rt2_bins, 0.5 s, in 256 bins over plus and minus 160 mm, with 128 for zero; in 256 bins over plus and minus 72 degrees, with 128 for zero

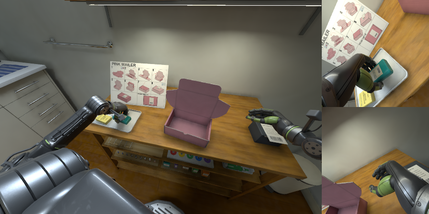R 623 -140 984, 21 88 -43, 97 -24 0, 26, tips 15 26 125, 21 67 125, 4 67 125, -13 68 122, -28 70 109. L 368 473 868, -1 21 -98, -100 -6 -1, 47, tips 16 -14 124, 21 -76 125, 4 -76 125, -13 -75 121, -27 -73 109. Base. Head 30 43. Camera 93 43 1373, 64 37 -68, 50 -86 0

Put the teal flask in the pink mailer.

0 128 128 128 128 128 128 187 128 128 128 128 128 128 128 128 128 128 128 128 128 128 128 165 56 157 128 128 103 169 127 127 128 128 128 128 128 128 128 128 128 128 128 128 128 128 128 128 128 128
